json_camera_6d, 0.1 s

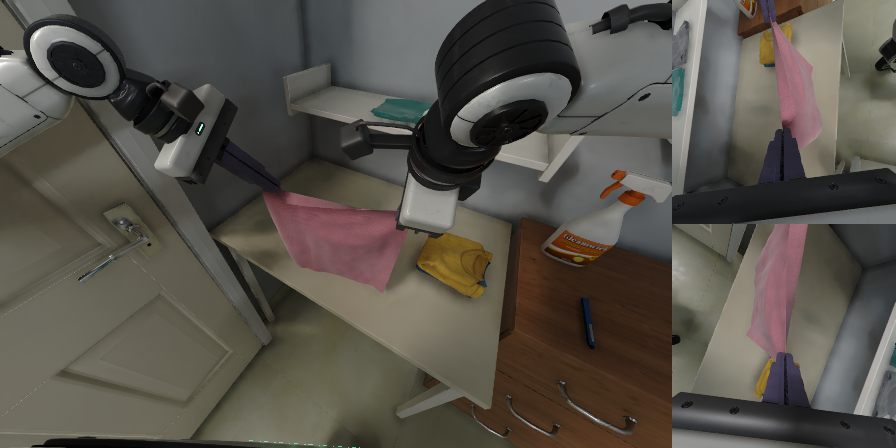R 116 -17 382, 8 27 96, 26 -94 24, 2. L -125 -76 429, 49 34 80, -26 94 -24, 2. Base. Head 3 46. Camera 1374, 0 -70 -72
{"right": {"position": [0.116, -0.017, 0.382], "rotation": [-0.962, -0.231, 0.146, 0.261, -0.935, 0.240], "gripper": 0.002}, "left": {"position": [-0.125, -0.076, 0.429], "rotation": [0.833, 0.095, -0.545, -0.261, 0.936, -0.237], "gripper": 0.002}, "base": [0.000, 0.000, 0.000], "head": [0.049, 0.798]}

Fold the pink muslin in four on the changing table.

{"right": {"position": [0.115, -0.006, 0.389], "rotation": [-0.962, -0.234, 0.142, 0.264, -0.930, 0.255], "gripper": 0.000}, "left": {"position": [-0.125, -0.065, 0.436], "rotation": [0.834, 0.091, -0.544, -0.263, 0.932, -0.247], "gripper": 0.000}, "base": [0.000, 0.000, 0.000], "head": [0.051, 0.798]}
